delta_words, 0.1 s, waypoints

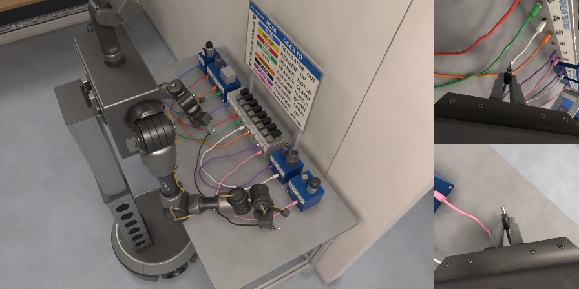R 215 1347 551, 28 95 -15, -19 -10 -98, 14. L -34 1348 1029, 48 86 -16, 70 -49 -51, 13. Base. Camera 1437, 0 82 58, 100 0 0

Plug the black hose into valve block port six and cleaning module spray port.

R right 7 down 2 away 34 tipaway 1 ccw 10 close 14 L right 32 down 2 near 13 cw 8 tipright 1 close 13 B500500500
